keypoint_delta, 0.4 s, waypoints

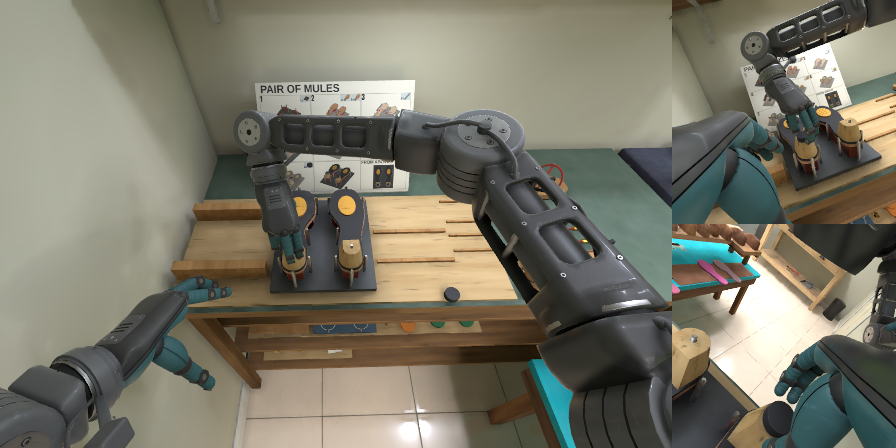R -90 504 367, 1 100 -3, 25 -3 -97, 43, tips 14 17 124, 24 75 126, 7 76 125, -10 40 64. L -165 416 152, 37 91 18, 2 18 -98, 96, tips 15 12 123, 21 -106 124, 4 -106 125, -13 -107 122. Head -46 50. Camera 1523, 0 77 64, 100 0 0

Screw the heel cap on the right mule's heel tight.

R497501499493499491517499511t500501500i500500500m500500500r500500500 L500500500500500500500500500 E501500
